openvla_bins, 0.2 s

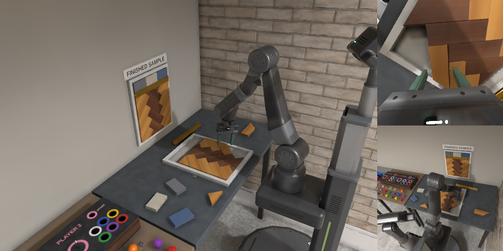R 204 98 1616, -5 88 48, -98 6 -20, 64. Base. Camera 946, -5 -87 -49

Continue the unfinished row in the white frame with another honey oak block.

141 113 139 129 146 133 148 128 128 128
